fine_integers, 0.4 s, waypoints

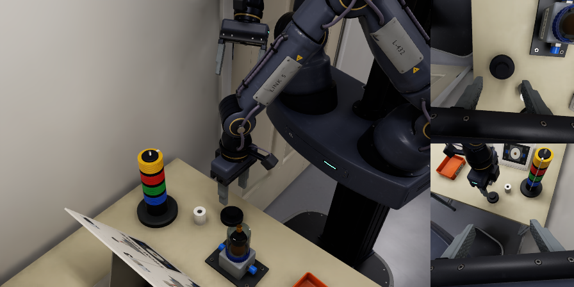R 274 -194 1098, 48 38 -79, 62 -78 0, 86. L 404 -31 901, 0 1 -100, 97 23 0, 60. Base. Camera 822 477 1622, -44 -61 -66, -82 58 1
27437,-19404,109845,-26308,-9173,-8993,8587,40369,-3106,90055,-19534,-24577,-118,6008,0,0,0

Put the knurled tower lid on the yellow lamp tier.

27470,-19419,109832,-26307,-9175,-9001,8587,40321,-3130,82807,-19430,-24687,18,6008,-2,-3,-1
